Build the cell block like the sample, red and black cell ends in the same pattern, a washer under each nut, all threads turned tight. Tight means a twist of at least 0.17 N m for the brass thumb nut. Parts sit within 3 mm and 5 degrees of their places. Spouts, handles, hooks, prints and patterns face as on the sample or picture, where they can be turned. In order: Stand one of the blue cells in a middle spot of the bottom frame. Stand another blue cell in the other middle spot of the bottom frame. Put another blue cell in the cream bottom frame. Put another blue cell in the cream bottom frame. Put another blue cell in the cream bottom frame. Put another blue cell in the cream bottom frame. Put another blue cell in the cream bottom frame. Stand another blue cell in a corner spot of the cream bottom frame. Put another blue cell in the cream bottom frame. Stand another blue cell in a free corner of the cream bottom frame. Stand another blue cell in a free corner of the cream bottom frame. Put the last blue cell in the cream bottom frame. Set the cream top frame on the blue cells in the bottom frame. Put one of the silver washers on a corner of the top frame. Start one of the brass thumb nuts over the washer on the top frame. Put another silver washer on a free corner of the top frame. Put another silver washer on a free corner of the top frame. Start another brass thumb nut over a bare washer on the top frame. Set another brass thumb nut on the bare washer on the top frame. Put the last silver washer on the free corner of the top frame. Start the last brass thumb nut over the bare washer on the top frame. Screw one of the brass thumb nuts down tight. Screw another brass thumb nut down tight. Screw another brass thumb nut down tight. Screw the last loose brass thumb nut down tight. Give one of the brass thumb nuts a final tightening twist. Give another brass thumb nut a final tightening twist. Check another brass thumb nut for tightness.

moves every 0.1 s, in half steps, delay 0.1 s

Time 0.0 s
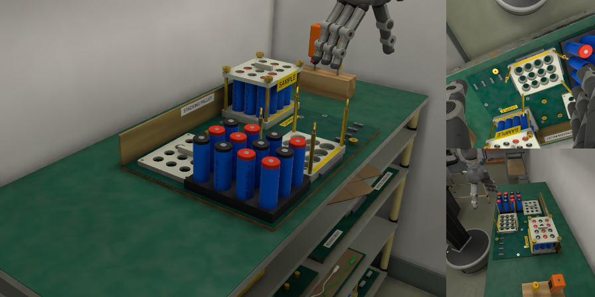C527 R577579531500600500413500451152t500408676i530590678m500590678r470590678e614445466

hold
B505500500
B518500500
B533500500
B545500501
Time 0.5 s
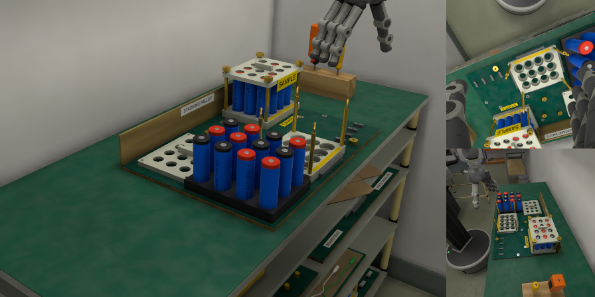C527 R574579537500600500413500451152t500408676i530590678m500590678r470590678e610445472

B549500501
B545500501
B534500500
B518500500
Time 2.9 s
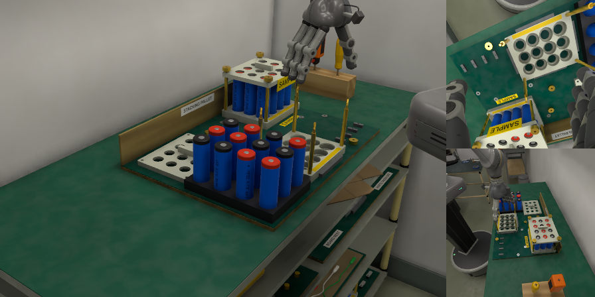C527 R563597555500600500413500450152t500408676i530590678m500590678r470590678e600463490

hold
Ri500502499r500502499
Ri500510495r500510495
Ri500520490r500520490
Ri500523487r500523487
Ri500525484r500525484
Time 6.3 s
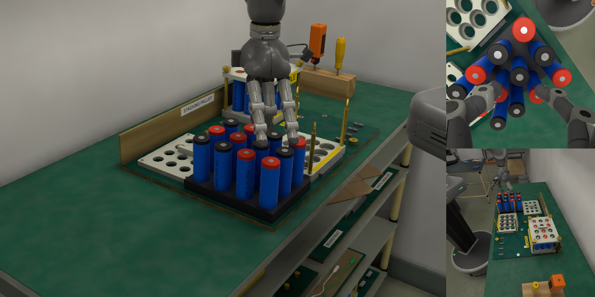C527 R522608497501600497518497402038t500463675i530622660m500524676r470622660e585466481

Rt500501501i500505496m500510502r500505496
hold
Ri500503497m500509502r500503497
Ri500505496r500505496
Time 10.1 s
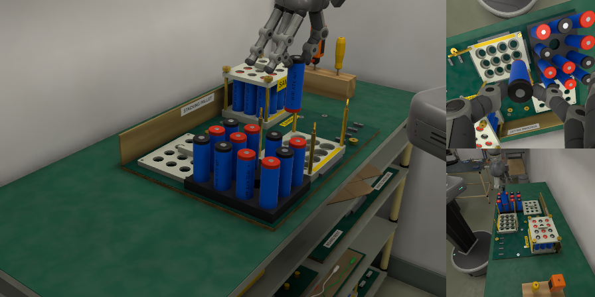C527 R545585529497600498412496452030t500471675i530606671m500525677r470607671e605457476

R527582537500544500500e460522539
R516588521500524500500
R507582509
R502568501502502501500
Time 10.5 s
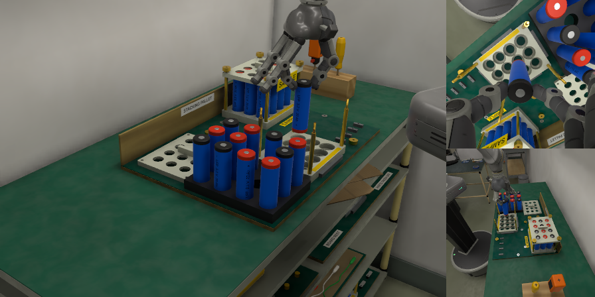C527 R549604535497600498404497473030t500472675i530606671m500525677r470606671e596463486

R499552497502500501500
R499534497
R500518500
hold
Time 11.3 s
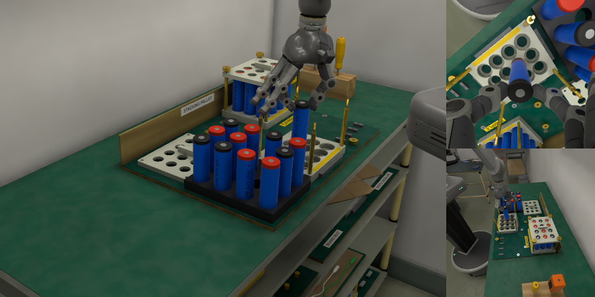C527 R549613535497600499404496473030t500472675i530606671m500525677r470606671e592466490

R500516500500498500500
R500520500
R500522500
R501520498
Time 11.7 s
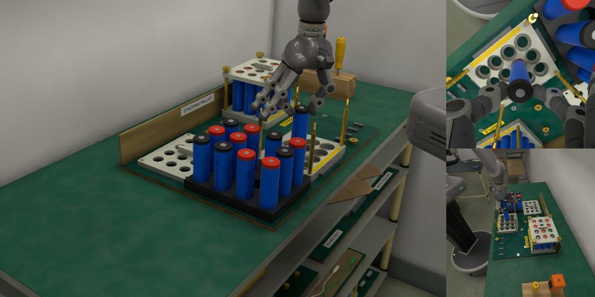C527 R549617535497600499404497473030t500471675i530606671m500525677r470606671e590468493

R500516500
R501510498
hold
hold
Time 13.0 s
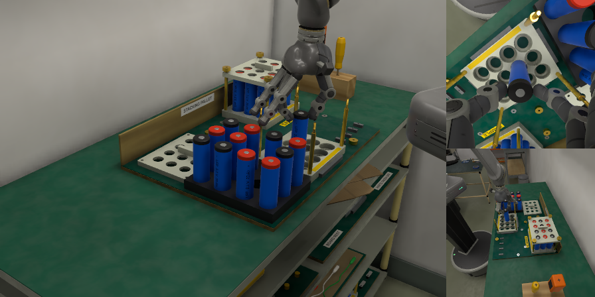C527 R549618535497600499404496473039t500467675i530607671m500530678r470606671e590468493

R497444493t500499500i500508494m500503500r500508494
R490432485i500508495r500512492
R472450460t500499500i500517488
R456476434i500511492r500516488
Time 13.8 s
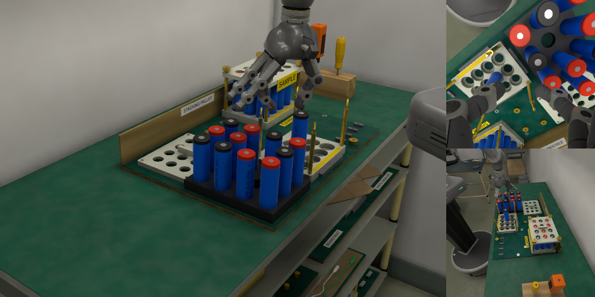C527 R534605514497600499404497473044t500465675i530621660m500532678r470621660e591462478

R445500421i500504496r500503497
R446500419r500502498e473504468
R445500421i500503497r500502498
R447504422i500504496r500504496
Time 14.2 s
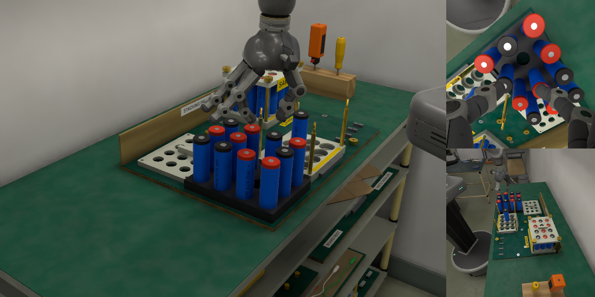C527 R522605496497600499404497473044t500465675i530621660m500532678r470622660e586463471

R456522437500502500500i500503497r500504496
R469540454i500505496
R483540478
R494530494i500504496r500504496
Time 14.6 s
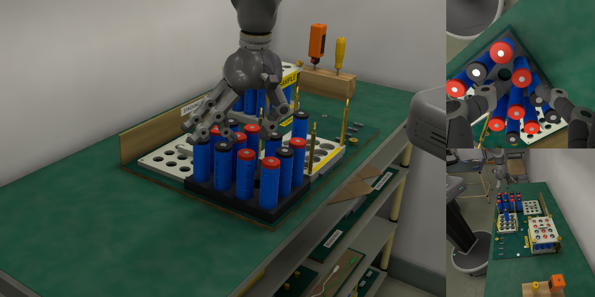C527 R514612485498600500404498474044t500465675i530624658m500533678r470622660e577467469

R502516501i500501499
hold
hold
hold
R500512500500498500500
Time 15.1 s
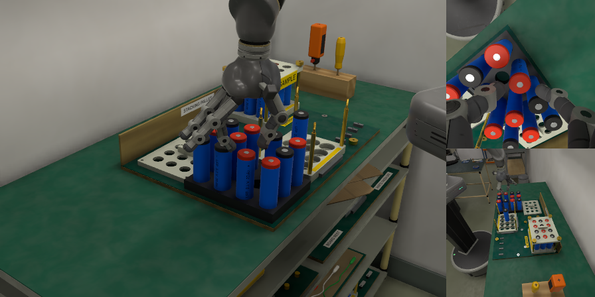C527 R514614485497600499404497474044t500465675i530625657m500533678r470622660e576468469

R500524500
R500528500500498500500
R502524501t500503500m500496500r500503497
R502516501t500504500
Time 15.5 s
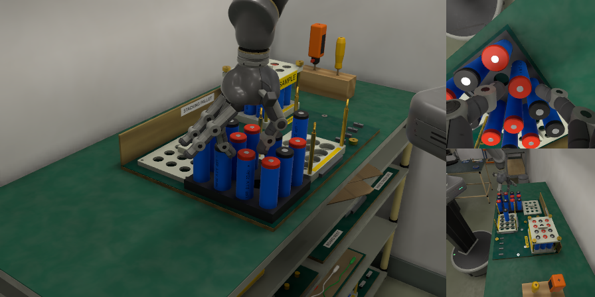C527 R514619485497600499404497472044t500465675i530625657m500533678r470622660e573470471

R502510501m500495500
Rt500504500m500496500
R500500500t500504500m500496500
Rm500501500
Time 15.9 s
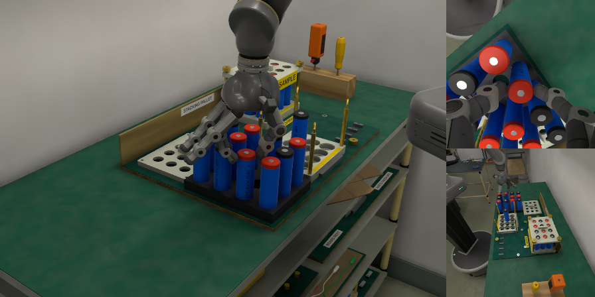C527 R515621486497600499404497472035t500470675i530625657m500528678r470621660e572471471

Ri500499501m500493498r500503497
Rt500513496i500495504m500477492r500500499
Rt500523491i500493506m500462483r500497503
R500498500t500527489i500493506m500460480r500494505
R500486500t500528489i500492506m500460481r500494505
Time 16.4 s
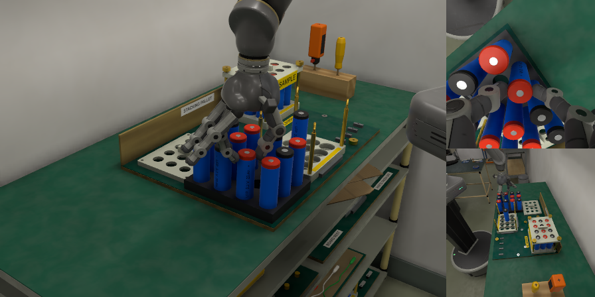C527 R515621486497600499404497472031t500471675i530620661m500525677r470617663e572471471

R500470500i500492506r500493505
R500452500i500492506r500494504
R503434499i500492505r500496503
R503416502i500492505r500495503
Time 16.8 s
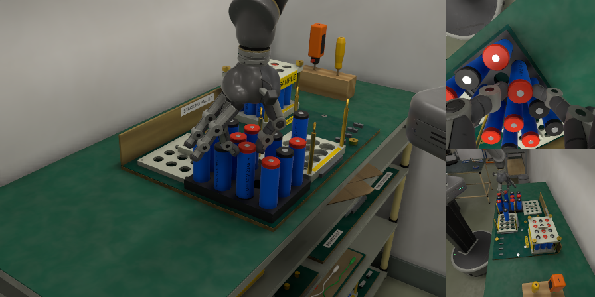C527 R514613485497600499404497472030t500471675i530611668m500525677r470610669e578466469

R507406509500504500500i500493505
R514404523500510500500i500492504m500460480r500498501
R526412539498516499500i500495503r500497501
R542432558498522499500i500500499r500496502
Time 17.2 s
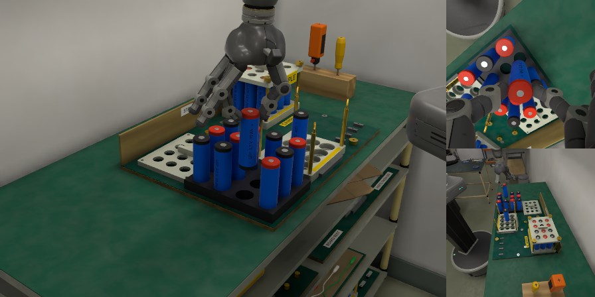C527 R517593489496600500403496477030t500472675i530602674m500525677r470606671e593459466

R552454573500530500500i500498501
R556474582501534498500r500495503
R557488585499534497500
R558498586500534500500
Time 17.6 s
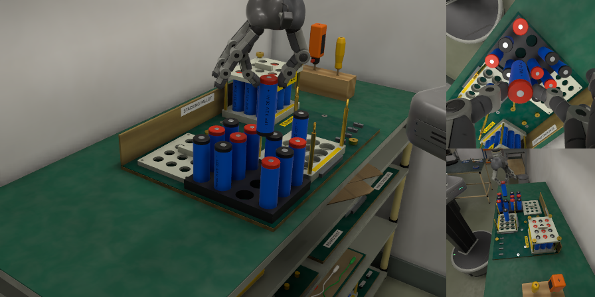C527 R528585505496600500400496499030t500472675i530599675m500525677r470601674e601456468

R561500585500536500500
R562498583501536498500
R559498584501534498500
R556498582501532498500
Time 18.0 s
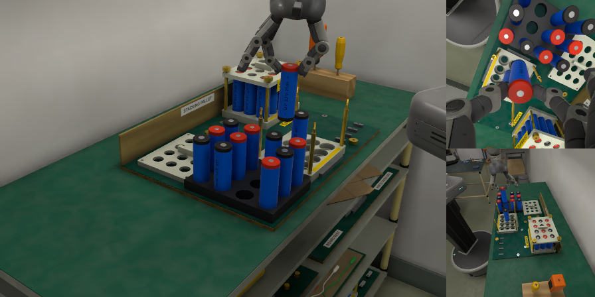C527 R541585524497600501404496526030t500472675i530598675m500525677r470599675e603456471

R554498577500532500500
R546498564500528500500
R537498552501522498500e494504510
R525498536503514499500e492504505
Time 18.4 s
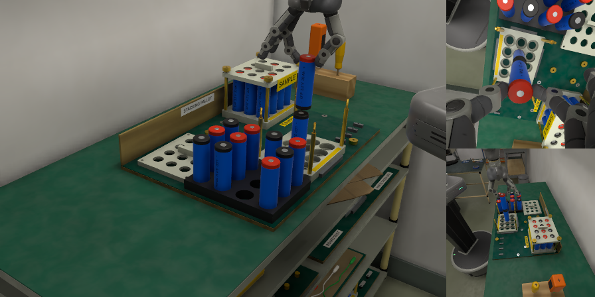C527 R552585539497600501412497547030t500472675i530598675m500525677r470599675e603458475

R514498523502508501500
R508496510
hold
R500498500501500498500
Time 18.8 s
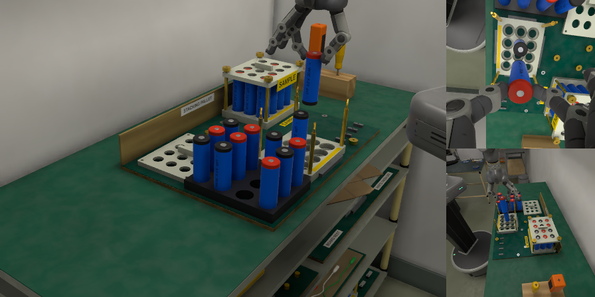C527 R555585544497600501415496552030t500472675i530598675m500525677r470599675e602458476

hold
hold
R500508500500498500500
R498522499500496500500
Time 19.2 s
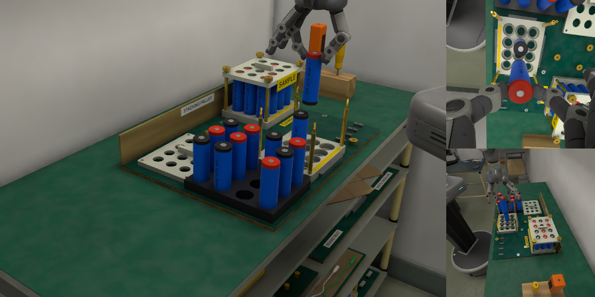C527 R555585544497600502415497552030t500472675i530598675m500525677r470599675e602458476

R498542499
R500560500
R503580499
R503594499
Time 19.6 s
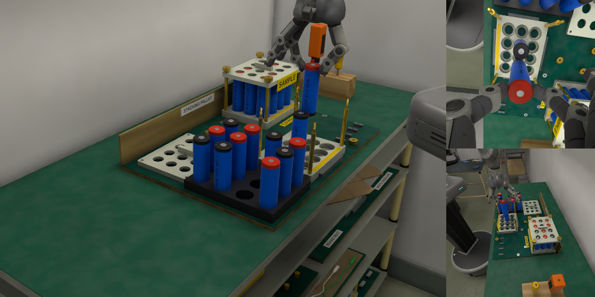C527 R555596544498600502414497551030t500472675i530598675m500525677r470599675e595462482

R500586500
R500570500
R501548498
R501532498
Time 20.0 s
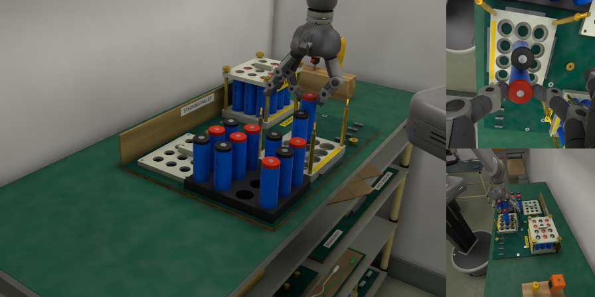C527 R555614544498600501414497551030t500472675i530598675m500525677r470599675e588468490

R501522498
R501520498
R500510500
R500502500
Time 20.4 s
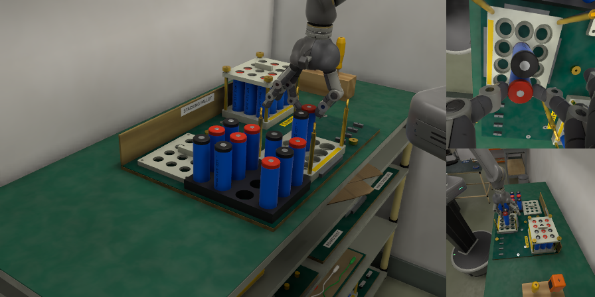C527 R555619544498600502414497551030t500472675i530598675m500525677r470599675e586470493

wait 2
Rt500514496m500478493
R501498498t500499500m500499500
Rt500498500m500501500
R500500500t500498500m500502500
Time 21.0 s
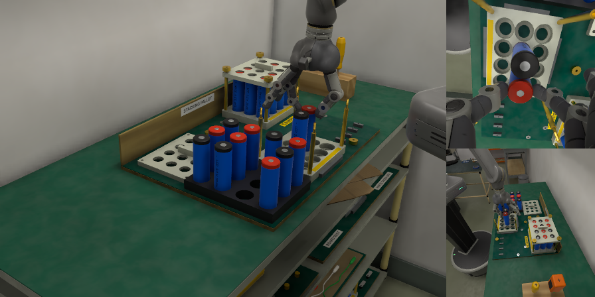C527 R555619543497600502414497551034t500470675i530598675m500527678r470599675e586470492

hold
Rt500499500
R500496500t500497500m500502500
R498484499m500503499
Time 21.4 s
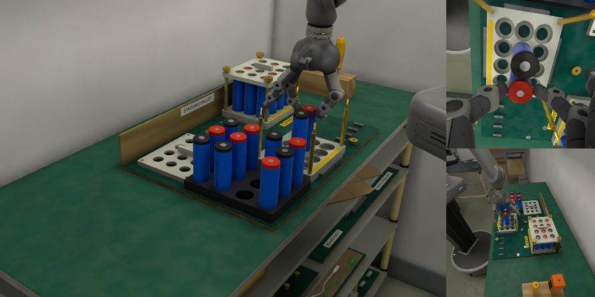C527 R555619544497600502414497551037t500468675i530598675m500528678r470599675e586470492

R492470493500504500500
R476456478500514500500i500513492m500503500r500513492
R459450464500524500500i500519488r500519488
R442456449500532500500t500499500i500520487m500502501r500519487
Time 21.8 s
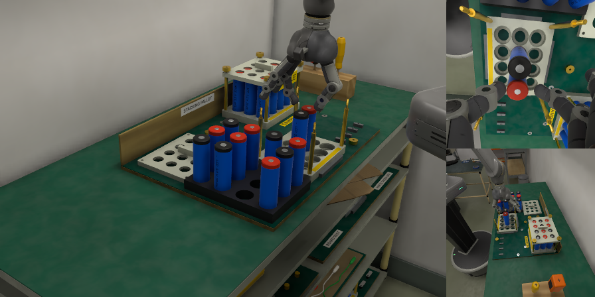C527 R550610539497600502419496559042t500466675i530608670m500531677r470608670e588466485

R433470441500536500500i500514489r500513491
R426482437500540500500i500509493r500509493
R424488436500542500500i500505496r500506494
R425492434498542499500i500503497e466508452
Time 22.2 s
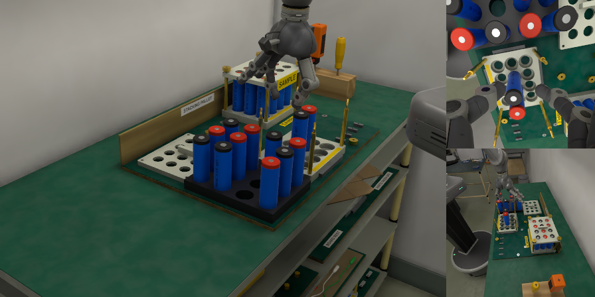C527 R534605526498600503441496580044t500465675i530621661m500532678r470623659e583465474

R427494435500540500500i500504496r500503498e463512452
R425498434500540500500e464514455
R428506436499540502500e461518460
R437526446499536502500r500502498
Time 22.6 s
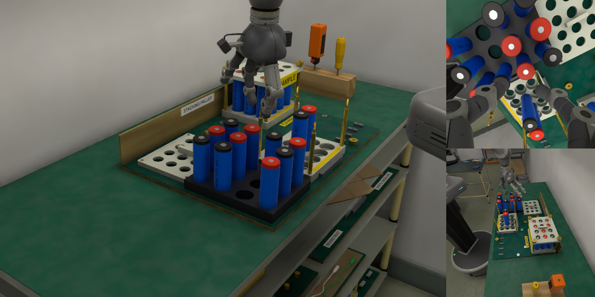C527 R520605513499600503465497593044t500465675i530624657m500532678r470623658e577467466

R450540459500528500500
R472540476500516500500
R489530491
R498516499
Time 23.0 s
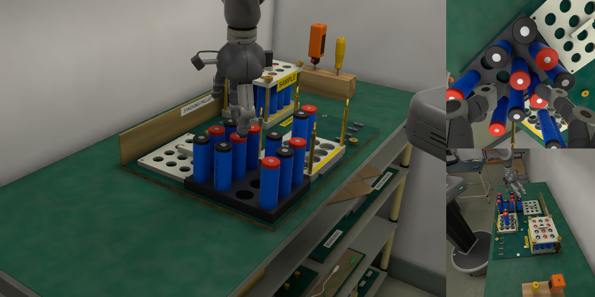C527 R511613505500600504482497598044t500465675i530624657m500532678r470625657e566474461

hold
hold
hold
R502512501
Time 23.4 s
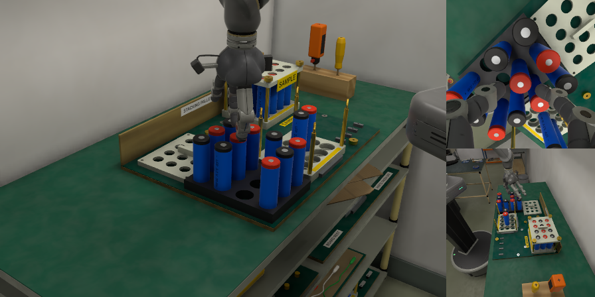C527 R511614505500600503482497598044t500465675i530625657m500532678r470625657e566474461

R502526501
R500530500
R500524500t500503500m500496500
R502514501t500504500m500495500
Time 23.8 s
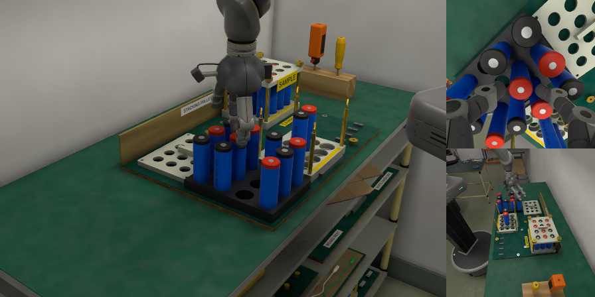C527 R511619505500600503481497598043t500466675i530625657m500532678r470625657e563477462

R502508501
R500504500t500504500m500495500
Rt500504500m500495500
Rm500501500
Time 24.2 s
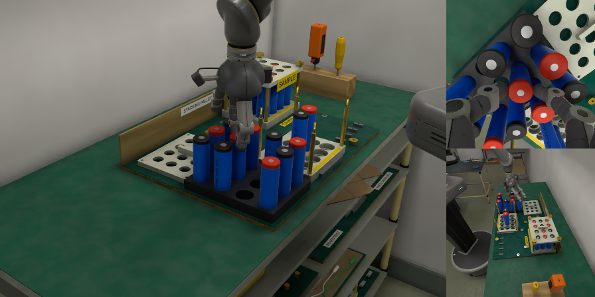C527 R511621505500600503481497598035t500469675i530625657m500527678r470625657e562477462

Rt500508498i500497503m500485495r500497503
Rt500519493i500493506m500470487r500493506
Rt500527489i500493506m500457479r500493506
R500498500i500492506m500460480r500492506
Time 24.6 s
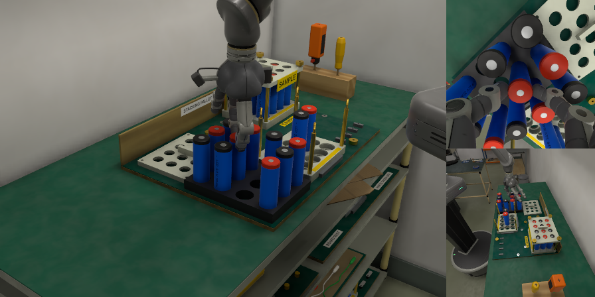C527 R511621505500600503481497598031t500471675i530621660m500525677r470621660e562477462

R500486500t500527489i500492506m500459480r500492506
R500470500i500492506r500492506
R502450501i500492505r500492505
R502430501i500492505r500492505
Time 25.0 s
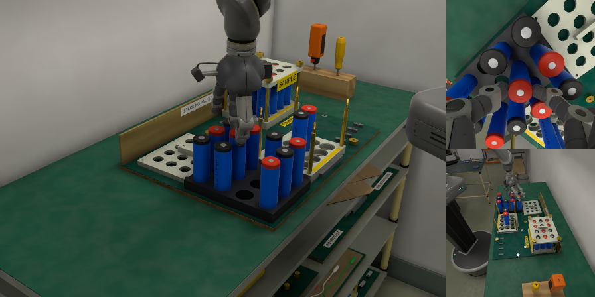C527 R511615506500600503481497598030t500471675i530611668m500525677r470611668e566474461

R500412500i500492505r500492505
R502402501500498500500i500492505r500492505
R508396510500480500500i500492505r500492505
R517400519500460500500
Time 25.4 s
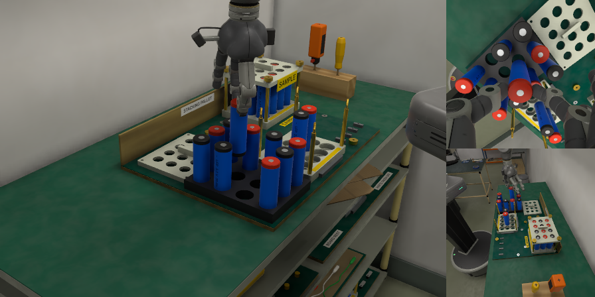C527 R511597506499600504479496598030t500471675i530602673m500525677r470602673e574468459

R525418531500440500500
R531440537499422497500
R532460540499416497500
R532474540500416500500
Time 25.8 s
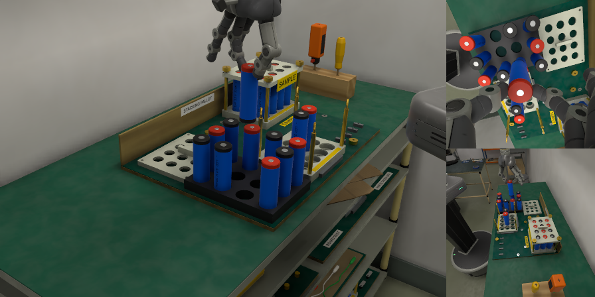C527 R518581514497600502429496570030t500471675i530598676m500525677r470598675e589460464

R535484539500416500500
R534488541501416498500
R532494540501416498500
R532498540500416500500e509500517
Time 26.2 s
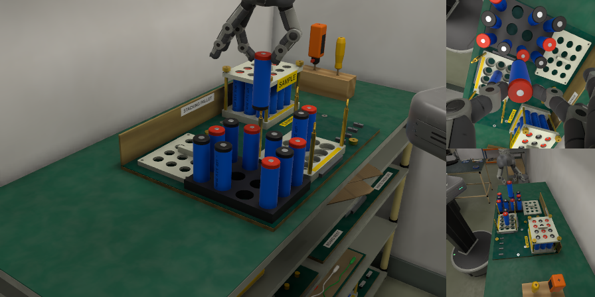C527 R525578522497600501401496514030t500471675i530598676m500525677r470598676e594459469

R535498539500416500500
R533498538500416500500
R532500540501416498500
R532504540501418498500
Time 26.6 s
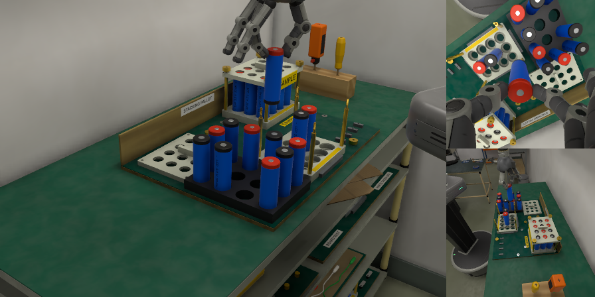C527 R532579531497600498413497451030t500471675i530598676m500525677r470598676e596459474

R533506538500420500500
R531508537500424500500
R525512531500434500500
R519516523500448500500
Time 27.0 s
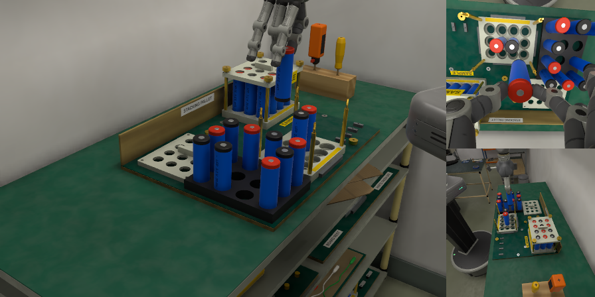C527 R539581539498600497453496412030t500471675i530598676m500525677r470598676e597460479

R512516514500464500500
R508516510502480501500
R504510505502492501500
hold
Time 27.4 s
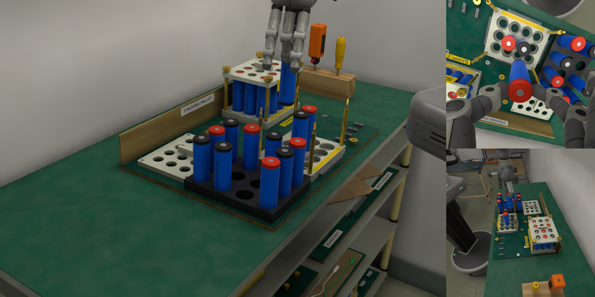C527 R541585542499600497470496405030t500471675i530598676m500525677r470598676e597461482

hold
hold
hold
R500508500
R500522500
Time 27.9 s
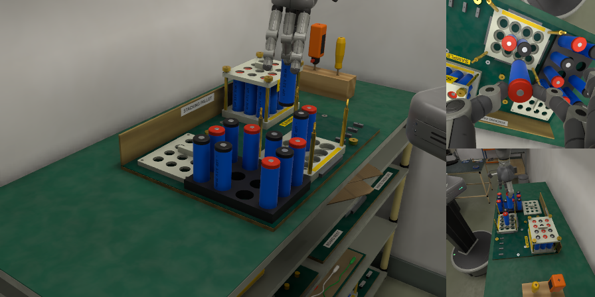C527 R541585541499600497470497405030t500471675i530598676m500525677r470598676e596461482

R500542500
R500560500
R501582498i500501499m500460481r500501499e460526528
R500592500500498500500
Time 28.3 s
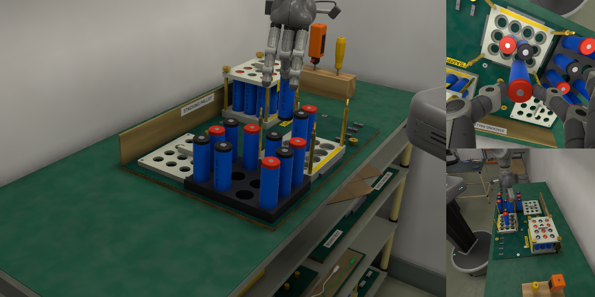C527 R541599541499600497469496405030t500471675i530598676m500525677r470598675e591465487

R500586500
R502570501i500498500r500498500
R504548498
R504530498i500497501r500497501
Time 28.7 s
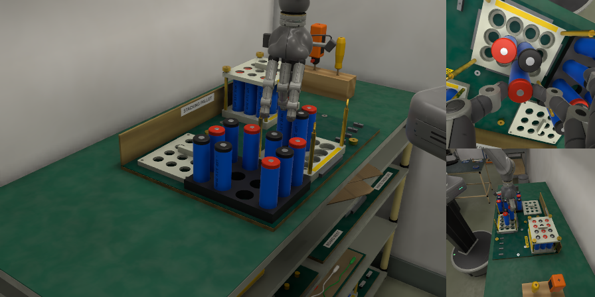C527 R541614541499600496470496405030t500471675i530597675m500525677r470597675e585471493

R501522498
R503520499
R503510499
R501502498
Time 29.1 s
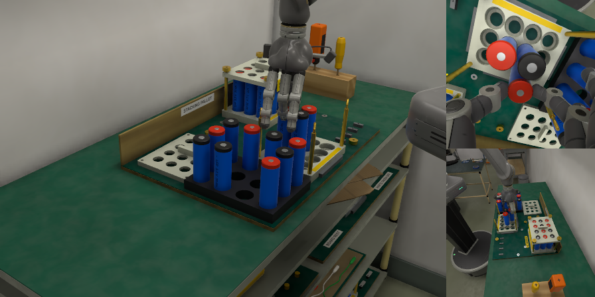C527 R541619541499600497470496405030t500472675i530595676m500525677r470595676e582473496

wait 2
Rt500514496m500479493
R500500500t500499500m500499500
Rt500498500m500501500
Rt500497500m500502500
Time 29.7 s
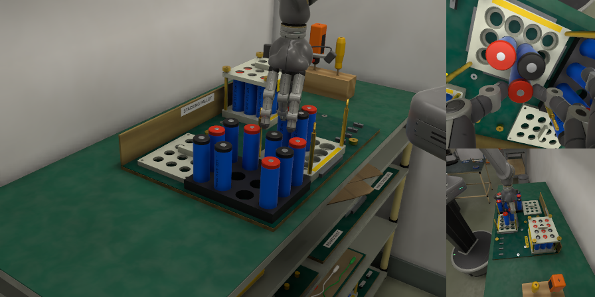C527 R541619541499600497470496405033t500470675i530595676m500526678r470595676e582474496

R503500499
hold
hold
Rt500501500
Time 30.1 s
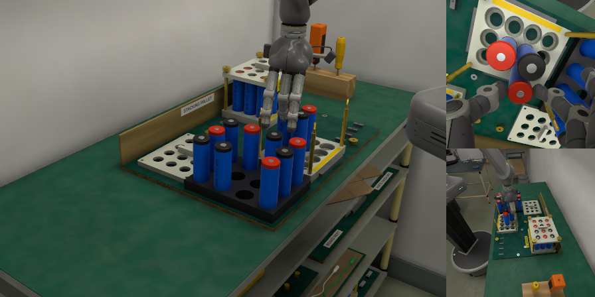C527 R541619541499600497470496405036t500468675i530595676m500528678r470595676e583473496

hold
R498490499500502500500t500499500m500502500
R497474498m500503500
R486456489500508500500
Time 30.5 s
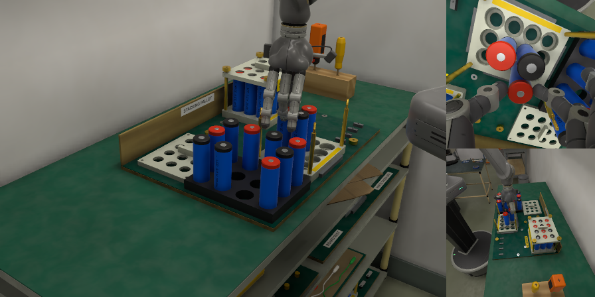C527 R541618541499600497470496405037t500468675i530595676m500529678r470595676e583472495

R467442473500518500500i500504498m500502500r500504498
R446446458500530500500t500498500i500515492m500502500r500515492
R429462446500538500500i500520488r500520488e477494449
R420480439498542499500i500520488r500519488
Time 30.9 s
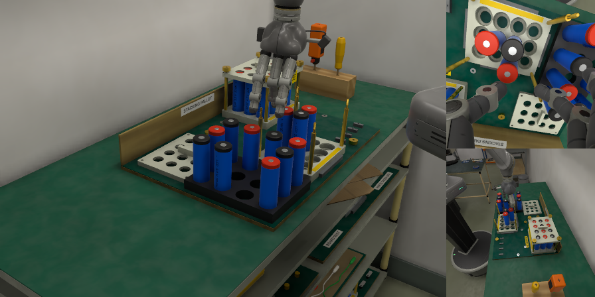C527 R532607534498600497454497411041t500467675i530603672m500531678r470603672e583468485

R418494435498546499500i500516489m500501500r500516489
R417500436500546500500t500499500i500510492
R417500436500544500500i500505495r500507495
R418502435500546500500i500503497
